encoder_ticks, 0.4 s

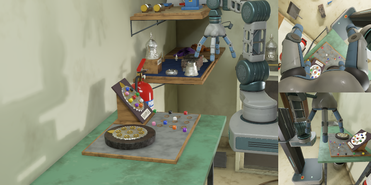R joints 75 -22 -10 100 -40 90 -103, 295 -339 307, 0 0 -100, 0 100 0, 160, tips 0 -93 158, 93 0 158, 0 93 158, -93 0 158. Torso joints 577. Base. Camera 13 1668 688, 32 -91 -27, -95 -31 -5
2906,1797,1934,3186,1592,3073,873,160,0,-93,158,93,0,158,0,93,158,-93,0,158,577,0,0,2048

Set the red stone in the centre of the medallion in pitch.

2851,1760,1888,3247,1994,3057,563,144,0,-81,158,81,0,158,0,81,158,-81,0,158,578,0,0,2048
